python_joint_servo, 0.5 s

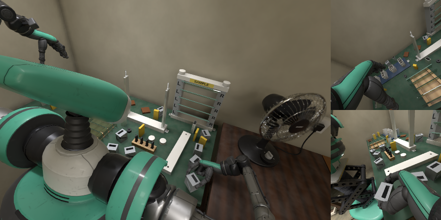R joints 93 98 -95 106 142 -85 -38, 308 -334 72, -67 38 -63, 57 81 -12, 44, tips 15 16 124, 24 74 125, 6 78 125, -10 43 56, -22 42 51. L joints 58 107 6 106 110 -96 17, 378 417 412, 0 0 -100, -100 0 0, 96, tips 15 12 123, 21 -106 124, 4 -106 125, -13 -107 122, -28 -104 102. Torso joints 140. Base. Camera -83 -297 721, 75 25 -62, 39 -92 10
right.servo_j([1.621, 1.719, -1.654, 1.851, 2.475, -1.480, -0.658])
right.gripper.move(0.044)
right.move_thumb(0.015, 0.016, 0.124)
right.move_index(0.024, 0.074, 0.125)
right.move_middle(0.006, 0.078, 0.125)
right.move_ring(-0.010, 0.043, 0.056)
right.move_little(-0.022, 0.042, 0.051)
left.servo_j([1.019, 1.868, 0.099, 1.846, 1.915, -1.682, 0.293])
left.gripper.move(0.096)
left.move_thumb(0.015, 0.012, 0.123)
left.move_index(0.021, -0.106, 0.124)
left.move_middle(0.004, -0.106, 0.125)
left.move_ring(-0.013, -0.107, 0.122)
left.move_little(-0.028, -0.104, 0.102)
torso.move(0.140)
base.move(0.000, 0.000, 0.000)

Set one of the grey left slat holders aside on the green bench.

right.servo_j([1.582, 1.692, -1.684, 1.829, 2.461, -1.436, -0.699])
right.gripper.move(0.030)
right.move_thumb(0.017, 0.056, 0.112)
right.move_index(0.022, 0.055, 0.120)
right.move_middle(0.006, 0.055, 0.118)
right.move_ring(-0.011, 0.042, 0.056)
left.servo_j([1.017, 1.870, 0.101, 1.845, 1.915, -1.681, 0.293])
